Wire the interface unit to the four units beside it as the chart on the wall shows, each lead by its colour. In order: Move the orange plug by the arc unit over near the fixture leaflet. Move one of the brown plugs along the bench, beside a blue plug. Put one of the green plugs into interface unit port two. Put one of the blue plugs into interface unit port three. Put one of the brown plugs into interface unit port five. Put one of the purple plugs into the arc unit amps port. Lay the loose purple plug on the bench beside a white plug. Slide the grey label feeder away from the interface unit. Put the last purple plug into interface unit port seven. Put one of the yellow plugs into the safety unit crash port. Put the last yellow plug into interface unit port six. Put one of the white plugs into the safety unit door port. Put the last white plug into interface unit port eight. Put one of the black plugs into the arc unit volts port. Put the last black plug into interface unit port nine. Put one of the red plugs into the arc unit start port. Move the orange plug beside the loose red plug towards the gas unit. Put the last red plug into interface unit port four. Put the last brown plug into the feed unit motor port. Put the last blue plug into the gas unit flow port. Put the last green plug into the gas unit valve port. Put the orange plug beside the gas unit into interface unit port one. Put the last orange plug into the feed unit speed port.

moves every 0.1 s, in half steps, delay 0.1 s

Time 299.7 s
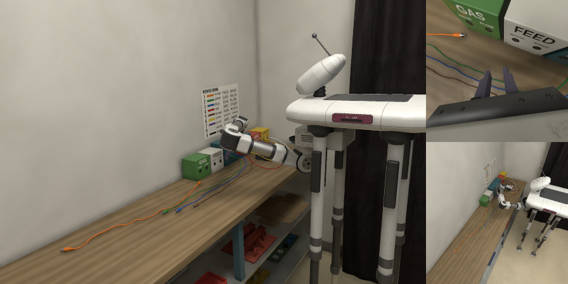C515 R509640673457590502504500600026e515588583

R456500398498466500500
R458500398498466500500
R458500400500468500500
R456500400500468498500
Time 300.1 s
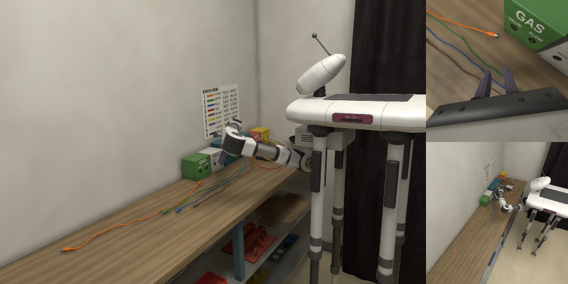C515 R500640651458590491479500598026e518588566

R456500398498468498500
R458500398498468500500
R458500398500468500500
R458500400500468500500
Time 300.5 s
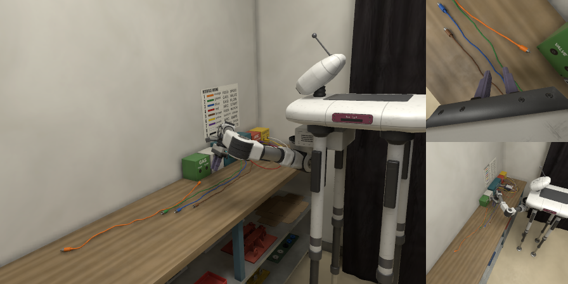C515 R491641629462591481456500590026e524588550

R456500400500470500500e532510444
R458500400498472500500e532512448
R458500400498472500500
R459506402500474500500
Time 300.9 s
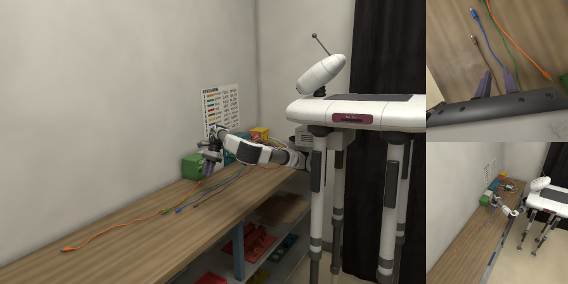C515 R482641608467591474438500578026e531590538

R459514402500474500500
R467530419500478500500
R478544448498484500500
R489544475498490502500
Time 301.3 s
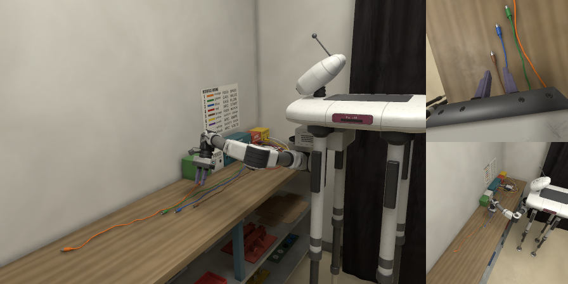C515 R473644588473591468424500565026e537592530

R495532491
R498518498
R500508502500500500500
R500502502
